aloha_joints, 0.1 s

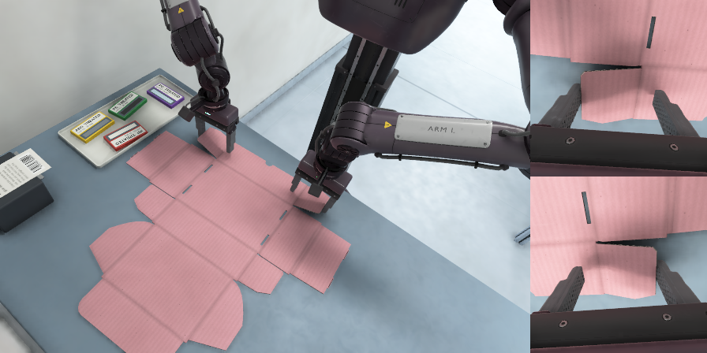R joints 57 62 -94 115 -61 -25 -43, 330 -224 30, 0 7 -100, -2 -100 -7, 81. L joints 70 29 -109 107 -63 -24 -17, 336 60 30, 0 -8 -100, -2 -100 8, 81. Torso joints 812. Base. Camera 852 140 732, -57 -23 -79, -52 84 13
[1.226, 0.502, -1.897, 1.868, -1.093, -0.417, -0.292, 0.73, 0.998, 1.082, -1.649, 2.007, -1.062, -0.430, -0.753, 0.73, 0.812, 0.000, 0.000, 0.000]

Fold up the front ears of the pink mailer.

[1.247, 0.514, -1.862, 1.914, -1.107, -0.393, -0.267, 0.73, 1.020, 1.105, -1.620, 2.060, -1.086, -0.395, -0.723, 0.73, 0.812, 0.000, 0.000, 0.000]
